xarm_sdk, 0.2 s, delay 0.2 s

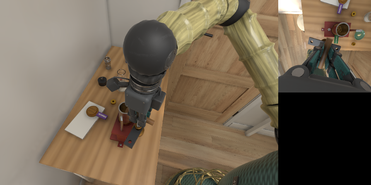R 569 45 266, 0 0 -100, 7 -100 0, 15. Camera 489 228 628, 28 -56 -78, -85 -52 7
arm.set_servo_cartesian([569.4, 45.1, 265.6, 179.8, 0.1, 3.9])
arm.set_gripper_position(111)

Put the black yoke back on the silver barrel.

arm.set_servo_cartesian([624.6, 9.3, 332.6, 179.9, -0.2, 15.1])
arm.set_gripper_position(0)
